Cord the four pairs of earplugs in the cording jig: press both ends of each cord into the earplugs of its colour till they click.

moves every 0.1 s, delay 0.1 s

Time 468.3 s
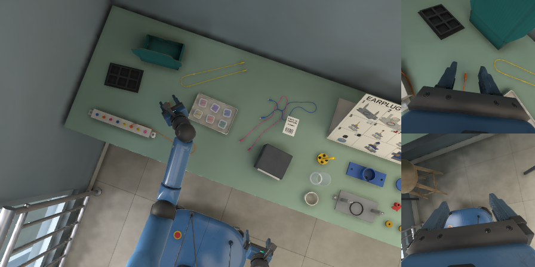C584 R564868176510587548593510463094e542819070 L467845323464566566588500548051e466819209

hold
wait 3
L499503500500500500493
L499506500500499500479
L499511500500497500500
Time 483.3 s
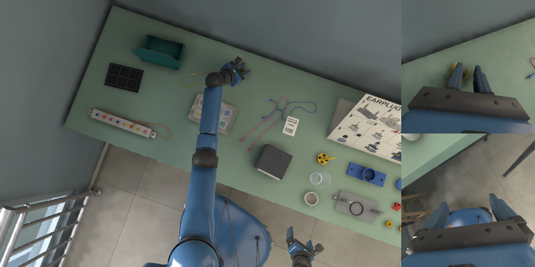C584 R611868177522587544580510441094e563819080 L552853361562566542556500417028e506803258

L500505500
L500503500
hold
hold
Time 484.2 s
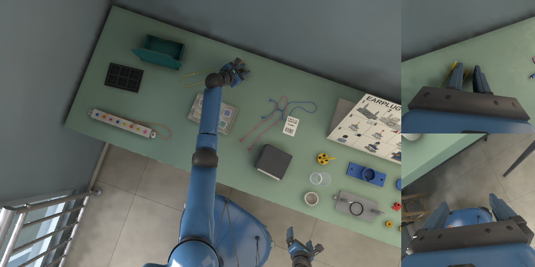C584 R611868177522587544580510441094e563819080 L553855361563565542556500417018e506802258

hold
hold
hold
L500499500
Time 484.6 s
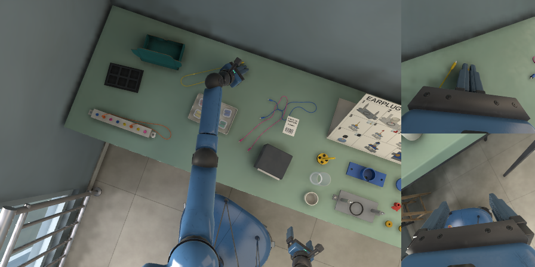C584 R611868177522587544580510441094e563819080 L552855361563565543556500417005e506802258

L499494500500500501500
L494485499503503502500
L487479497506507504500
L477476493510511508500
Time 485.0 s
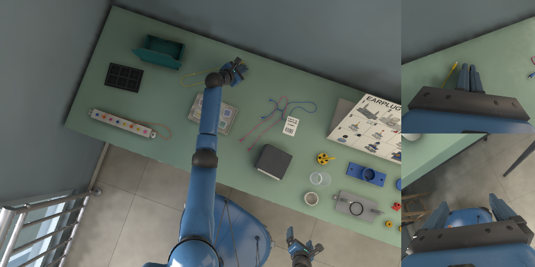C584 R611868177522587544580510441094e563819080 L551852361562566543555502416005e506803257

L468475489513514511500
L460478485516517514500
L456483483518519516500
L454488480518519517500
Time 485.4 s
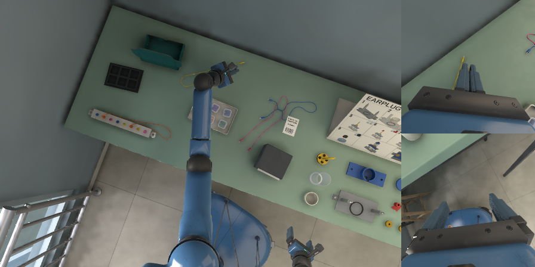C584 R611868177522587544580510441094e563819080 L538841357560567543535527410005e500810252

L453492478517519518500
L452496477517519519500
L453498476516518519500
L454499474515517518500
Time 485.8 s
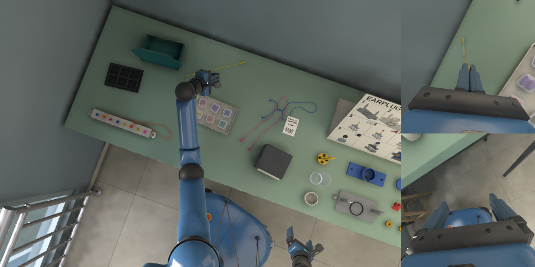C584 R611868177522587544580510441094e563819080 L517838347554571546498556417005e492817243

L454500473515517518500
L454501473514517519500
L455501472513517519500
L456501471513517519500
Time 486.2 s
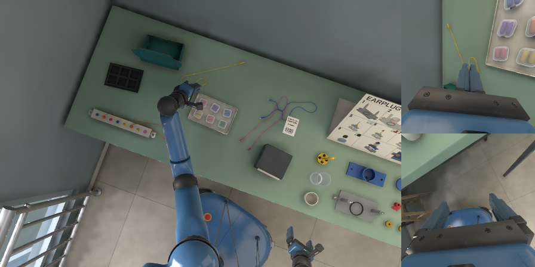C584 R611868177522587544580510441094e563819080 L497837336546574550461567437005e487823234

L456500471512516519500
L456500471511515520500
L456500470511515520500
L457500469511516520500
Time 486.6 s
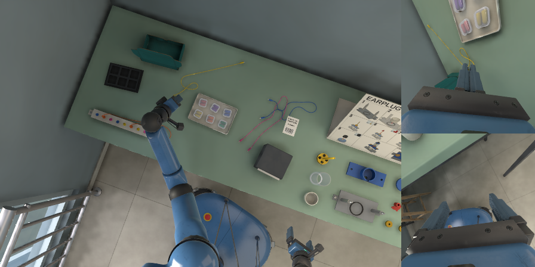C584 R611868177522587544580510441094e563819080 L477837323536576554430560462005e483827224

L457500469510515520500
L457500469509514520500
L458499469508514520500
L458499469507514520500
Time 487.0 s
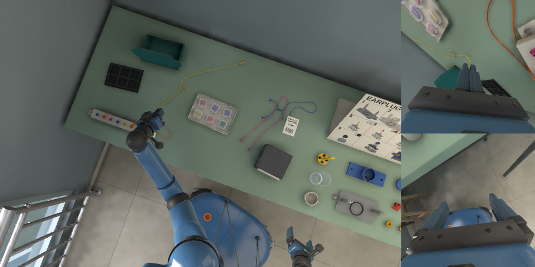C584 R611868177522587544580510441094e563819080 L458837309526576559409539489005e481830215

L459500471507513520500
L463503474506511518500
L470507478504508515500
L480511485503505511500
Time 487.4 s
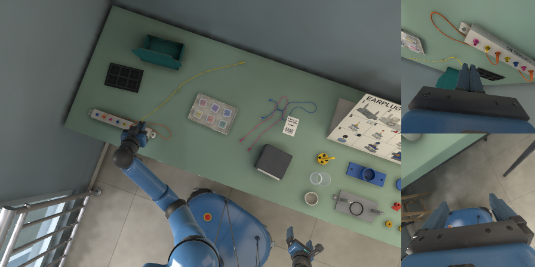C584 R611868177522587544580510441094e563819080 L440837296516576563401511511005e479831208

L489513492501503506500
L495511497500501503500
L499508499
hold
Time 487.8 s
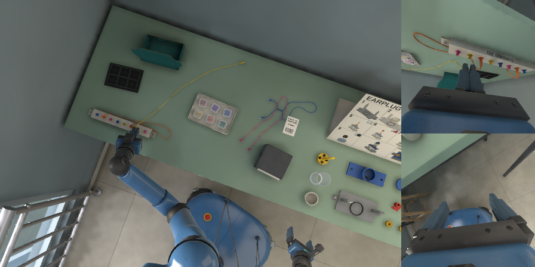C584 R611868177522587544580510441094e563819080 L434842291511576564401500517005e480832204

hold
hold
hold
L500502500
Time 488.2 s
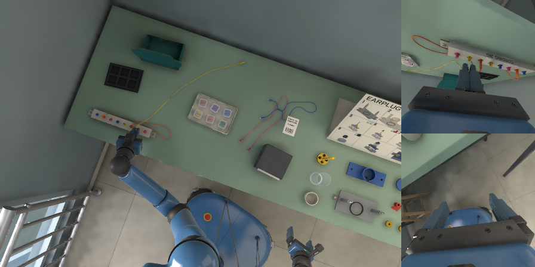C584 R611868177522587544580510441094e563819080 L434843291510576564401499517005e481833204

L500505501
L499508501
L499510500
L500510500
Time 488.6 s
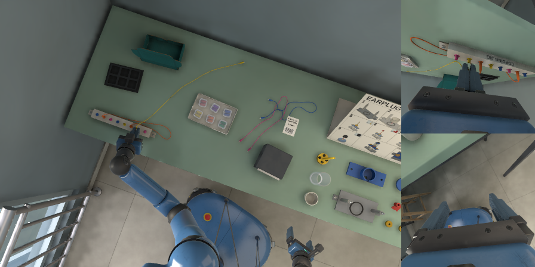C584 R611868177522587544580510441094e563819080 L434845292511576564401500517005e481833203

L500509500
L500508499
L500510498
L500511499
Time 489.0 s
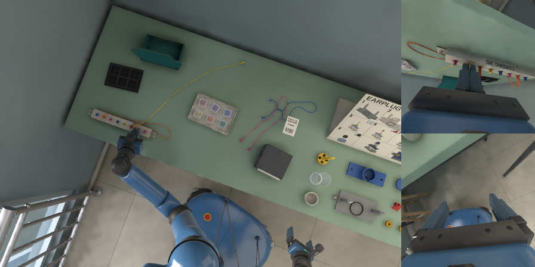C584 R611868177522587544580510441094e563819080 L434849292510575565401499517005e482833202

L500509499
hold
hold
L500507499
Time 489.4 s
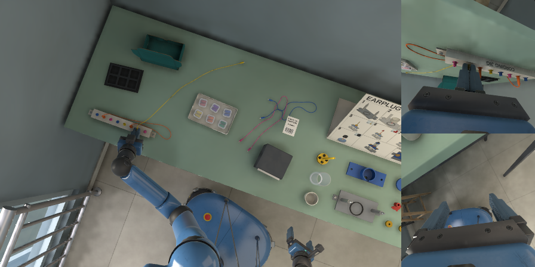C584 R611868177522587544580510441094e563819080 L434849292510574567401499517005e483833202

L500505499
L500503500
L500502500498500500515
hold
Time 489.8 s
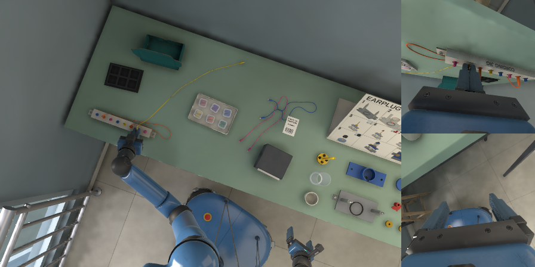C584 R611868177522587544580510441094e563819080 L434849292510575565401499517005e482833202

L500501499
hold
hold
L500498499
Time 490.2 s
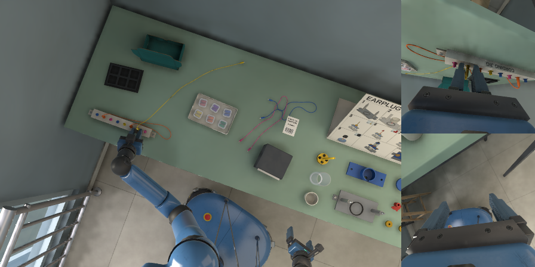C584 R611868177522587544580510441094e563819080 L434850291510575565401499517020e482833202

L500494497
L500487497500500499500
L501480498500499499504
L506474504500497497500
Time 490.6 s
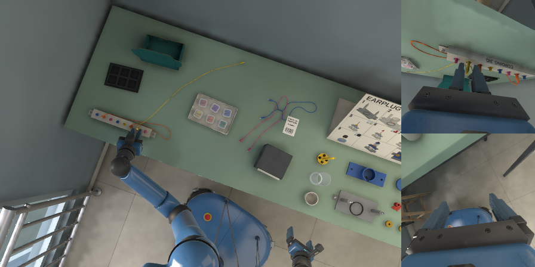C584 R611868177522587544580510441094e563819080 L434846291511575565401500516020e482833202

L512469512500495494507
L521469520500493490500
L528471527499490486503
L533476531498488483500
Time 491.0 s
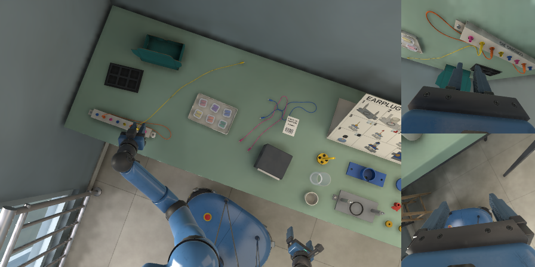C584 R611868177522587544580510441094e563819080 L441833297513574566401512507030e479832207

L536481533497486481504
L539488535496484479500
L539494535495483478503
L540499535494483478500
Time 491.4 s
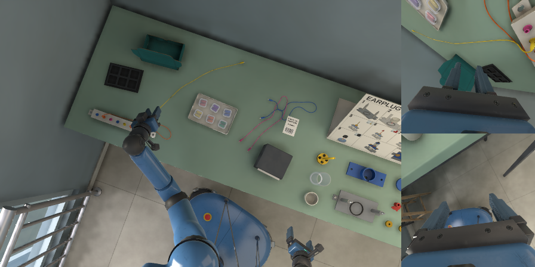C584 R611868177522587544580510441094e563819080 L457826312520573565410540484037e479829217

L541503534493482477504
L542506534492481477500
L542506533492481477504
L542506532492482477500
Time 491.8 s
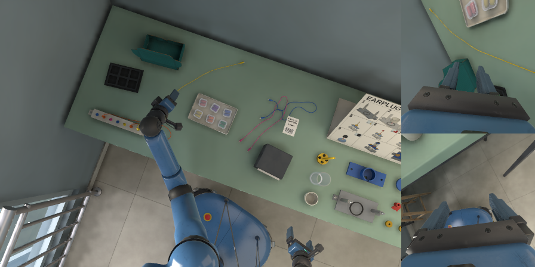C584 R611868177522587544580510441094e563819080 L476827327528572563436563456045e483826225

L543506532491481478503
L543507531490481478500
L543507530490481477500
L544508530490480477500
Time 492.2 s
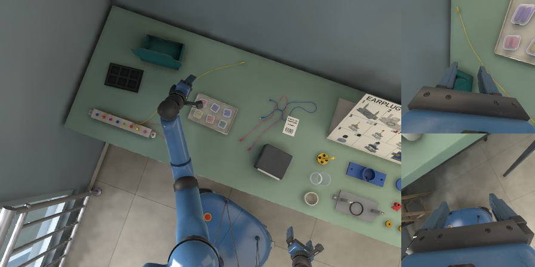C584 R611868177522587544580510441094e563819080 L495830341534571561476570433048e488823233

L544509529489480478500
L544509528489479478500
L545509527488479478500
L546509526488479478500
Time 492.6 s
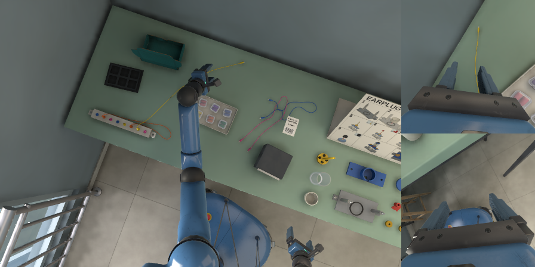C584 R611868177522587544580510441094e563819080 L515834354539569561521557421048e494818241

L545510526488479477500
L545512525488478477500
L545513523487478478500
L541514519488480480500
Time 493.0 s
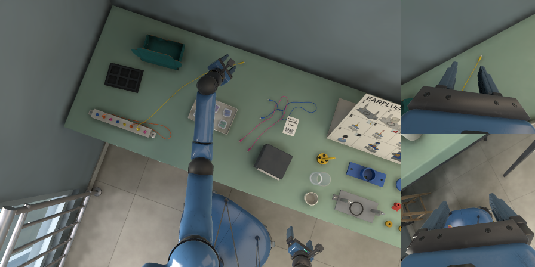C584 R611868177522587544580510441094e563819080 L536839365543567560561528426048e502811250

L534513514490482483500
L523511509493487488500
L513507505496492493500
L505503502498496497500
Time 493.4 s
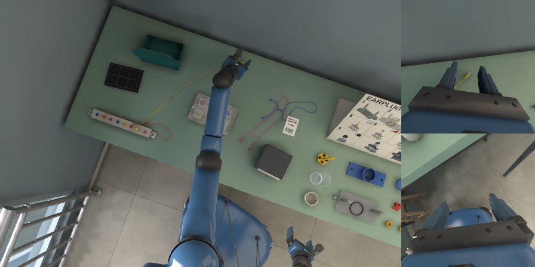C584 R611868177522587544580510441094e563819080 L550844371544566561580502440048e509804256

hold
hold
L500502500500500500497
L499506500
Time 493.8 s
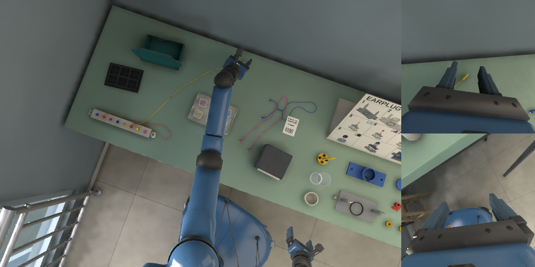C584 R611868177522587544580510441094e563819080 L550845371543566561582500442048e510804256

L499510500
L498514500500499500484
L499515500
L499514500
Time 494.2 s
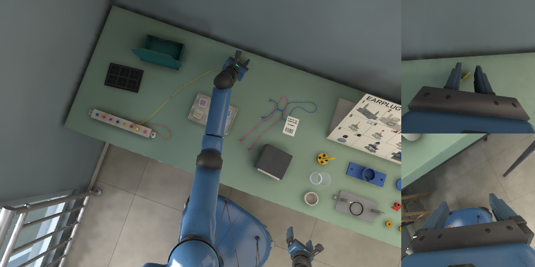C584 R611868177522587544580510441094e563819080 L550850371543566562582500443029e510803256

L500511500
L500508500
L500505500
L500503500
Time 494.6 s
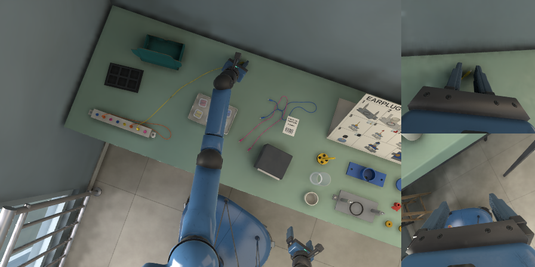C584 R611868177522587544580510441094e563819080 L550854371543566562582500443029e510802257

hold
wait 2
L500501500500500500470
hold
hold
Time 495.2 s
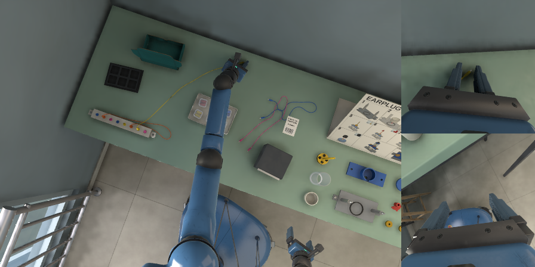C584 R611868177522587544580510441094e563819080 L550855371543566562582500443029e510802257

hold
hold
hold
hold
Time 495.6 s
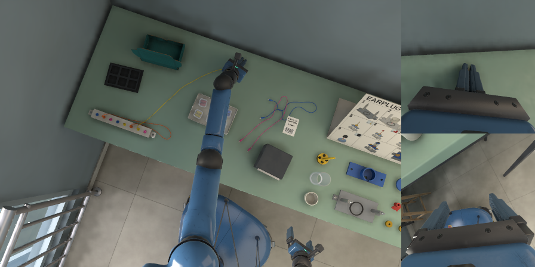C584 R611868177522587544580510441094e563819080 L550855371543566562582500443005e510802257

hold
L499498501
L498493500501501501500
L494485499502503503500
